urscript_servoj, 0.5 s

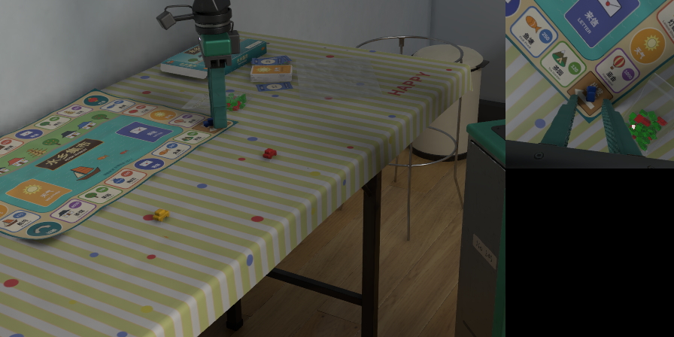R joints -62 49 8 77 11 53 -28, 562 594 17, 0 0 -100, 100 -6 0, 40. Camera -877 813 611, 88 -17 -44, -21 -98 -4
servoj([-1.0802, 0.8508, 0.1344, 1.3470, 0.1899, 0.9320, -0.4935])
rq_move(176)

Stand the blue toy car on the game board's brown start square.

servoj([-1.0890, 0.7829, 0.1245, 1.3113, 0.1960, 1.0352, -0.5011])
